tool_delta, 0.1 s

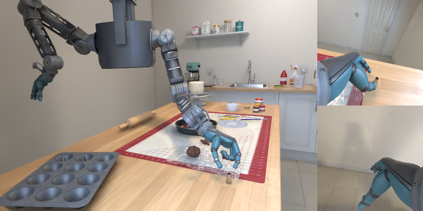R -657 166 1159, -21 96 -21, -71 0 70, 96, tips 15 -12 123, 21 106 124, 4 106 125, -13 107 122. L 212 339 669, -10 70 -71, -99 1 14, 19, tips 16 -23 124, 16 -71 125, 6 -44 74, -10 -40 66. Camera 387, -1 19 98, 100 4 0

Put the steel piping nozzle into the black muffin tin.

R500500500500500500500 L503501519500500500496t500495500i500505500m500499501r500500500
